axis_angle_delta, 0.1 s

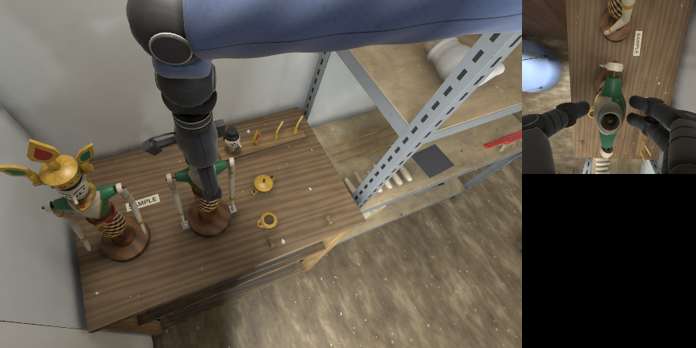R 840 -66 247, 1 0 -100, 100 -8 1, 60, tips 0 -42 167, 15 41 169, -15 40 169. Base. Camera 531 5 801, 41 -29 -87, -44 -89 9

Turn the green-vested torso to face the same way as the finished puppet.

position: -0.1 0.0 2.4; rotation: -0.70 0.08 0.71 0.4; gripper: 6.2; thumb: 0.0 -0.2 0.2; index: 0.0 0.2 0.4; middle: 0.0 0.2 0.4
base: 0.0 0.0 0.0
